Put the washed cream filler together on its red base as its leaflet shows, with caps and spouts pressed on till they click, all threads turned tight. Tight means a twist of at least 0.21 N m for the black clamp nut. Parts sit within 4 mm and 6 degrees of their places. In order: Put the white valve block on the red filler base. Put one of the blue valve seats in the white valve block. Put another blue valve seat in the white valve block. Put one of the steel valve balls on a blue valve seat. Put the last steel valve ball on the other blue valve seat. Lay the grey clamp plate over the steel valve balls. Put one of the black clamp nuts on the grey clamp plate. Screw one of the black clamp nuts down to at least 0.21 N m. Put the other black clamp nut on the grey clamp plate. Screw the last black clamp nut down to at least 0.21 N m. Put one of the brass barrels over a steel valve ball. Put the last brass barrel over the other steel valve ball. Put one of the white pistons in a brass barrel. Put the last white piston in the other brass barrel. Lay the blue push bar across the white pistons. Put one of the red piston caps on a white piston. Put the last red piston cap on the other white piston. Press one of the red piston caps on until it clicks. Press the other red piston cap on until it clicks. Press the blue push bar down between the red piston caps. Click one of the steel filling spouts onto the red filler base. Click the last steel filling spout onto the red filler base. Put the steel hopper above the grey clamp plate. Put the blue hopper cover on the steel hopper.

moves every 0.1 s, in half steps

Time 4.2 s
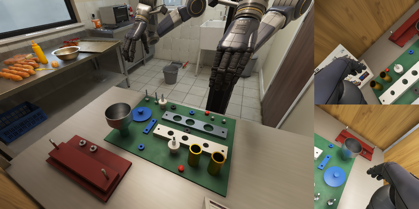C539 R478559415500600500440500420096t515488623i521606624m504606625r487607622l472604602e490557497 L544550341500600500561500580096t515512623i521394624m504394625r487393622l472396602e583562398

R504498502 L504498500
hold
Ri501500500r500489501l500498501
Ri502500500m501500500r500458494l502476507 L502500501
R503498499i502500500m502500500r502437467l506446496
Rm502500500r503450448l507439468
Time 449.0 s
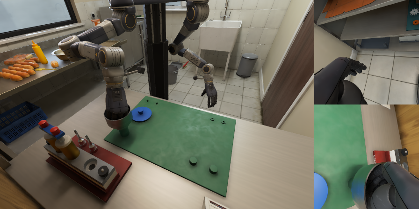C539 R458601358474593525528532409006t516543620i521567624m504562624r488567621l473569609e403548418 L585668463495598520476479595096t515512623i521394624m504394625r487393622l472396602e534588531

Rt499469505i500517502m500522502r500514501l496518501
Rt499465504i500519501m500522501r500518500l498516500
R500498504t501465501i501516500m500515500r500510500l498512499
Rt502462499i501512499m500513499r499511499l500507498
R501498503t503457498i501510499m499514499r498512499l499510497
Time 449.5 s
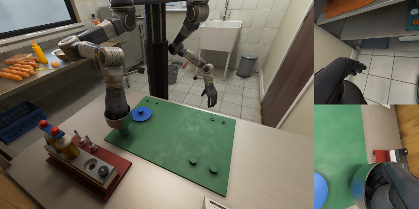C539 R458601359474593525528532409031t513536622i521585626m505578626r489578623l474585610e402548419 L585668463495598520476479595096t515512623i521394624m504394625r487393622l472396602e534588531

Rt503449497m498516499r498514498l499507498
Rt503444497i501507499m498517499r497516498l498507498
Rt507443496m498518498r497517497l497508497
Rt509443496i501504499m498519498r497518497l497508497
Rt512443496m497519497r496518497l496508497
Rt514444496i501501499m497520497r496519496
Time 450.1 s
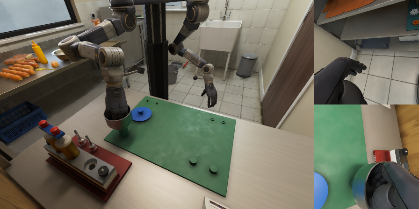C539 R458601359474593525528532410034t510537624i521591625m505582626r489583622l474589609e402548419 L585668463495598520476479595096t515512623i521394624m504394625r487393622l472396602e534588531

Rt514445496m497521497r495519496
Rt514446496i501499500m497521497r495519495l495508497
Rt513447496m497522496r495520495
Rt513448496i500498500r495520495
Rt513449497i500498500m497521495r495520495l494508497
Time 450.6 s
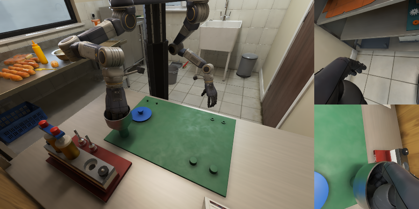C539 R458601359474593526528533410033t511539623i522590625m504585626r488586622l474591609e402548419 L585668463495598520476479595096t515512623i521394624m504394625r487393622l472396602e534588531

Rt512450498i500498501m497521496r496520495
Rt513450498m498521495r496519495l494506497
Rt511451499i499498501m499521496l495505498
Rt507452499l495504498
Rt505452499l495502499
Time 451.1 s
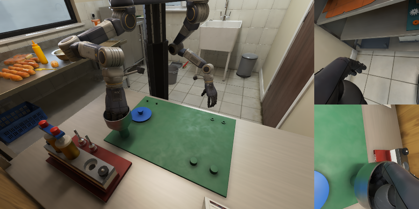C539 R458601359474593526528533410032t512541622i521587626m503588625r487590621l473594607e403548418 L585668463495598520476479595096t515512623i521394624m504394625r487393622l472396602e534588531

Rt505452499m500519496r497515496
Rr497513496l495501500
Rt506452500i501501499m501518496r497512497l495500501
Rl495499501
Rr498511497
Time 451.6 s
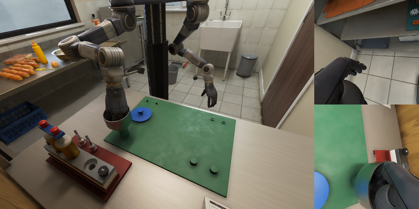C539 R458601359474593526528533410030t511542620i521587625m503589625r487592621l472593608e403548419 L585668463495598520476479595096t515512623i521394624m504394625r487393622l472396602e534588531

Rm501517496r497510497l495500500
Ri500501500m502517496r497509497l496500500
Rr497508498l496499500
Rr497508498
Rr497507498l496500500
Rl498500500
Rr497506499
Rl499500500
Rm502518496
Rr496505499l500499500
Rl501498501
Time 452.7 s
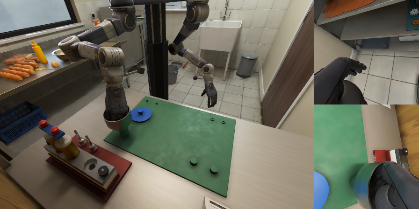C539 R458601359474593525528532410031t512541620i521588625m504586625r488590621l469588609e402548419 L585668463495598520476479595096t515512623i521394624m504394625r487393622l472396602e534588531

Rr496505499l501497501
Ri499500500r496504499l503499501
Ri499500501m502520496l503502499
Rl502503499
Rm502521496r496504499
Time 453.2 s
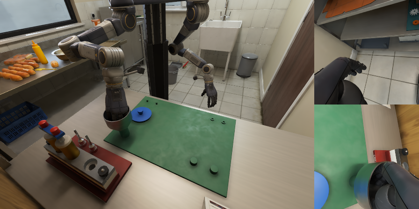C539 R458601359474593525528532410031t512540620i520588626m504585625r488588621l473587610e402548419 L585668463495598520476479595096t515512623i521394624m504394625r487393622l472396602e534588531

Ri500499500m502522496
hold
Rr495504499
Rm502522495
Ri501500499
Rm502523495
hold
Ri501501500
hold
R500496504i501502500
Rm502523494
R500498504m502524494
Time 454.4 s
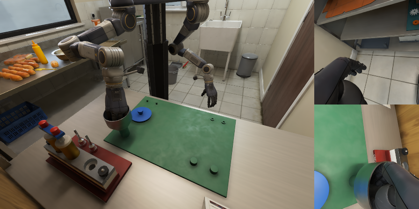C539 R458601359474593525528532410031t512541620i522587625m504586626r488588621l473588610e402548419 L585668463495598520476479595096t515512623i521394624m504394625r487393622l472396602e534588531

R502498505i500501500
hold
hold
R500496504r495505500
hold
R502496505i499500500
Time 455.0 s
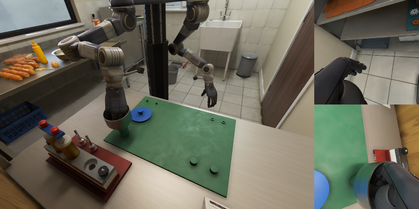C539 R457601359474593525528532409031t512541620i521588625m504586625r487589622l473588610e402548419 L585668463495598520476479595096t515512623i521394624m504394625r487393622l472396602e534588531

R501496507
Ri499500501m501524495r496504499
hold
Rr497504499
Ri501500500
Rr497504498
Ri501500499r498505498
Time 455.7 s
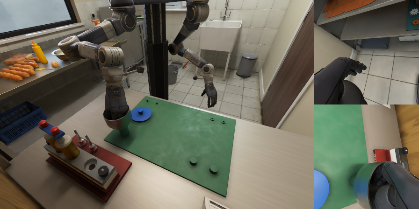C539 R457601360474593525528532409031t512541620i521587626m504587626r487586621l473588610e402548420 L585668463495598520476479595096t515512623i521394624m504394625r487393622l472396602e534588531

hold
Ri500500499m501523494
Rr498507499
hold
hold
Rr498507499
Ri500500501r498508499
hold
Rm500524495
Rt504452500
hold
Rm499524494r499507499
hold
hold
Rr499506498
hold
hold
Rm498525495
hold
hold
Rr499508499
hold
hold
Ri500500499
Rm497523494
Rr500507498
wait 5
Ri500501501
R501492503
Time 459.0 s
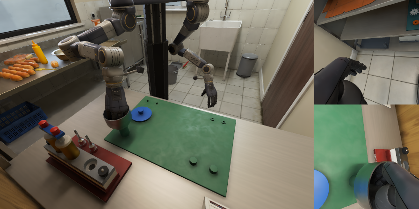C539 R457601360474593526528532410031t512541620i521587625m504586625r488588621l473588609e402548420 L585668463495598520476479595096t515512623i521394624m504394625r487393622l472396602e534588531

R501480503r499508499
R500466500
R499454493
R493448476499500502500i500499500e504466484
R485448449m497524494
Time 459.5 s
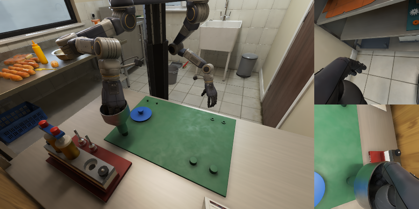C539 R457594358474593525528532410031t512541620i521588626m504586625r488589622l473588609e402543418 L585668463495598520476479595096t515512623i521394624m504394625r487393622l472396602e534588531

R475450428498500504500i500499499r499506498
R471454419496498503500
R470454416496498503500m497525495
R470452416496500503500e539466462
R471452414i500501500r498507499e542462464
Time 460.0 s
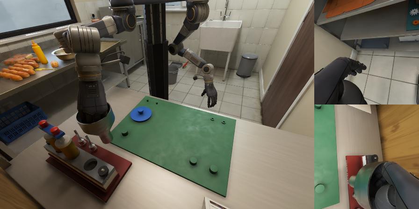C539 R448580335472593524528532409030t512541620i521586625m504586626r488588621l473588609e410535408 L585668463495598520476479595096t515512623i521394624m504394625r487393622l472396602e534588531

R471454414494500503500e549462460
R474462425
R479472439496500503500i501501500
R485496460
R493522483
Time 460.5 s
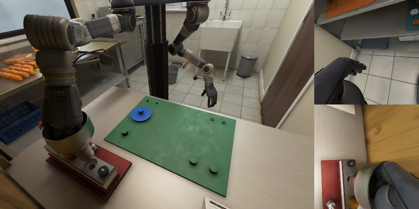C539 R442574316470593523527531409031t512541620i521587625m504587626r487588622l473588609e423528400 L585668463495598520476479595096t515512623i521394624m504394625r487393622l472396602e534589531

R497534496m497523494
R499532502
R501520503497500501500
Ri500501501r499506499
hold
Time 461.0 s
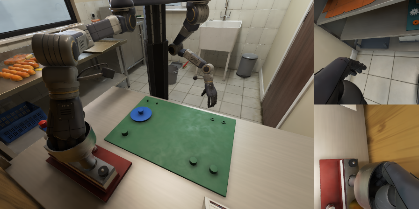C539 R441581315470593522527530409031t512541620i521587625m504586625r487588622l473588609e423533400 L585668463495598520476479595096t515512623i521394624m504394625r487393622l472396602e534589531

hold
R501496503
Rr499505499
Rt504451500
Ri500500499m498524494
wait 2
Rm498525495
hold
Rr499504499
R503500504
R504506502
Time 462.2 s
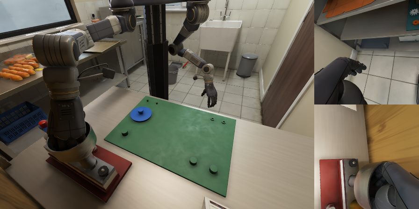C539 R442581315470593522527530409031t512541620i521587625m504586626r488588622l473588609e423533400 L585668463495598520476479595096t515512623i521394624m504394625r487393622l472396602e534589531

R504510502
R503510504
R503508504
R501504503t504451501
hold
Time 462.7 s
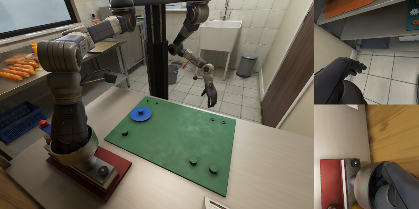C539 R442585315470593522527530409031t513541620i521587625m504586626r488588622l473588609e423535400 L585668463495598520476479595096t515512623i521394624m504394625r487393622l472396602e534589531

hold
Rm498523494
Ri500500501
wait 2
Rr498505499
R501498503
R501502503m498525495
R503508504i501500499
R503510504
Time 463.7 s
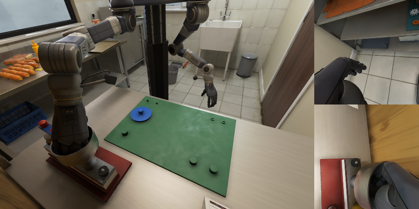C539 R442586315470593522527530409032t512540621i521587626m504586626r487588622l473588609e423535400 L585668463495598520476479595096t515512623i521394624m504394625r487393622l472396602e534589531

R501508503t503479503i500499499m499508498r499498500l500498500
Rt503490504i500495500m500498500r500496500
R502498501t502491503i500494500m500496499r500495500
Rt501492503i500494500m500495500r500495500
R503500499t501497502i500495500m500495500r500495500
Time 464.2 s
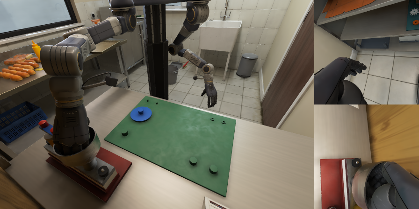C539 R442587315470593521527530408028t514538623i521581625m504580625r488579622l474583611e423536400 L585668463495598520476479595096t515512623i521394624m504394625r487393622l472396602e534589531

Ri500495500m500495500r499495500
R503500499t501501500i500495500m500495500r499495500l499508498
Rt501501500i500495500m500495500r500495500
R502500501i500495500m500495500r500495500
R502500501i500495500m500495500r500495500
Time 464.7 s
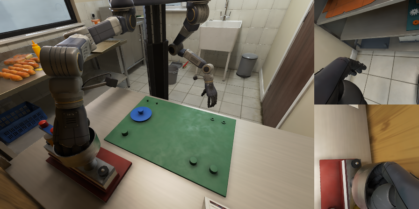C539 R442587314470593522527530408020t514537624i521573625m504572625r488572622l474587610e424536399 L585668463495598520476479595096t515512623i521394624m504394625r487393622l472396602e534589531

R503500499i500496500m500495500r500495500
R501500498i500496500m500495500r500495500
R501500498i500496500m500495500r500494500
R503500499t501498500i500496500m500495500r500494500
Ri500496500m500495500r500494500
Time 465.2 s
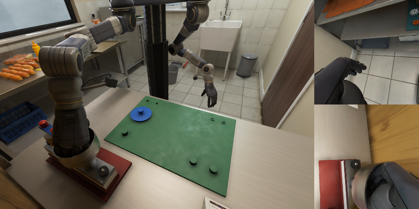C539 R442587313470593522527530408014t514537624i521567625m504565625r488565622l474588610e425536399 L585668463495598520476479595096t515512623i521394624m504394625r487393622l472396602e534589531

Ri500496500m500495500r500494500
Rt501498500i500496500m500495500r500495500
Ri500495500m500495500
Rt501498500i500495500
Rt501498500i500495500
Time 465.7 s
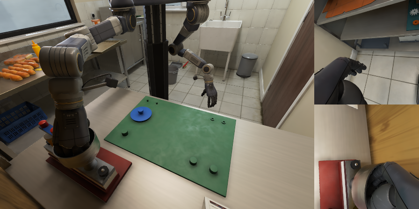C539 R442587313470593521527530408007t514536624i521559625m504557625r488557622l474588610e425536399 L585668463495598520476479595096t515512623i521394624m504394625r487393622l472396602e534589531

Rt501506498i500497499m500498499
Rt503521492i499490496m500494497l499502500
Rt505533483i499484492m501491495l499501500
R499498502t505529484i499485493m501492496l499500500
R499488502t504523487
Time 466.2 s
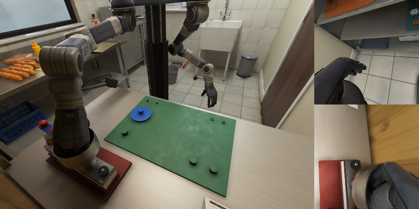C539 R442587313470593522527530408000t515550619i521555624m504552623r488557622l473588610e425536399 L585668463495598520476479595096t515512623i521394624m504394625r487393622l472396602e534589531

R501472503t504517491i499487494m500495498
R501446503t503510495i499490496m500497499
R501426503t503510495m500498499
R503418504t500488505i500501501m500504502l500498500
R503420504t501496502i500499499m500502501l500490500e515454492
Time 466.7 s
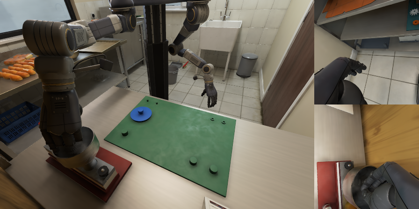C539 R442573313470593521527530408000t515548620i521556625m504553624r488557622l473587610e426529398 L585668463495598520476479595096t515512623i521394624m504394625r487393622l472396602e534589531

R501438503t500490504i500500501m500503502l498480501e514462494
R501462503i500500501m500502501l500477500e512478495
R501482503e506486497
Rl501491499e504494497
hold
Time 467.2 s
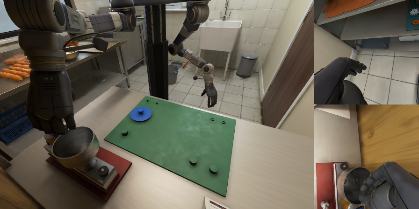C539 R442563313470593522527530409003t515538624i521556626m504556625r488557622l472561610e428523398 L585668463495598520476479595096t515512623i521394624m504394625r487393622l472396602e534589531

Rl500498499
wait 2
Rt500499500i500502500
Rt500489502i501513503m500507502r500497497
Rt500472503i502531503m500523504r501485485l504491495
Rt500459500i502537500m501537502r502481465l508479478
